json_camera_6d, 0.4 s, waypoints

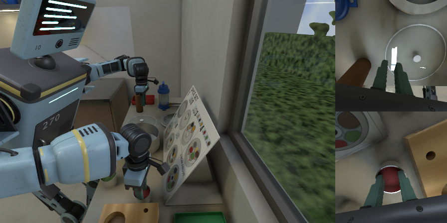R -84 260 552, 2 89 45, -17 45 -88, 28. L -146 -50 1038, 3 89 45, -19 45 -87, 15. Base. Camera 522, -2 -89 -46
{"right": {"position": [-0.084, 0.260, 0.552], "rotation": [0.985, 0.056, -0.163, -0.171, 0.449, -0.877], "gripper": 0.028}, "left": {"position": [-0.146, -0.050, 1.038], "rotation": [0.982, 0.062, -0.177, -0.186, 0.449, -0.874], "gripper": 0.015}, "base": [0.000, 0.000, 0.000]}

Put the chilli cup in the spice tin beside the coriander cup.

{"right": {"position": [-0.084, 0.210, 0.562], "rotation": [0.985, 0.057, -0.162, -0.170, 0.451, -0.876], "gripper": 0.030}, "left": {"position": [-0.145, -0.050, 1.038], "rotation": [0.982, 0.062, -0.177, -0.186, 0.449, -0.874], "gripper": 0.015}, "base": [0.000, 0.000, 0.000]}
